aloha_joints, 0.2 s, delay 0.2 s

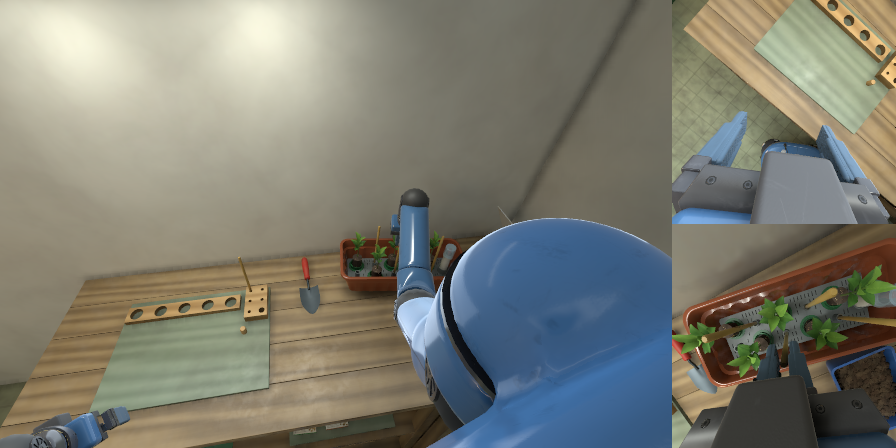R joints 47 33 72 1 -90 -2, 493 -656 234, 18 -18 -97, -71 -71 0, 16. L joints 1 0 133 1 -108 -1, 469 221 312, 42 0 -91, 0 -100 0, 94. Torso joints 825. Base. Camera 95 -52 956, 57 -46 -68, -62 -78 0
[0.020, -0.003, 2.320, 0.010, -1.878, -0.016, 1.00, 0.821, 0.578, 1.251, 0.010, -1.568, -0.033, 0.17, 0.825, 0.000, 0.000, 0.000]

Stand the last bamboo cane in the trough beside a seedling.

[0.020, -0.004, 2.321, 0.011, -1.878, -0.016, 1.00, 0.819, 0.575, 1.278, 0.009, -1.592, -0.032, 0.25, 0.825, 0.000, 0.000, 0.000]
